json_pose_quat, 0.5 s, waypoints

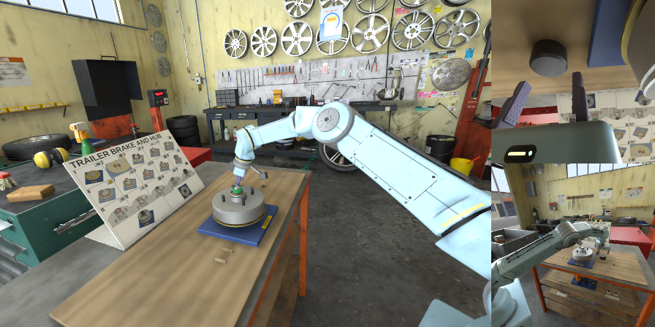R 786 -40 70, 24 19 -95, -62 79 0, 64. Base. Camera 137 382 451, 76 -55 -36, -61 -79 -8
{"arm": {"position": [0.786, -0.040, 0.070], "rotation": [0.146, -0.322, 0.934, 0.051], "gripper": 0.064}, "base": [0.000, 0.000, 0.000]}

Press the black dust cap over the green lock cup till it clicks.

{"arm": {"position": [0.787, -0.045, 0.036], "rotation": [0.147, -0.322, 0.934, 0.051]}}
